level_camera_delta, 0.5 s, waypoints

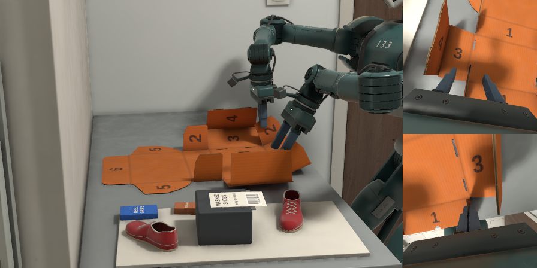R 180 523 1795, 7 100 0, -14 1 99, 2. L 198 521 1544, -48 88 -6, -13 0 99, 60. Base. Camera 600, 0 30 96, 100 1 0

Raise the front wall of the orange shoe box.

R471510496507500454499 L459496495498500516500 B500500500
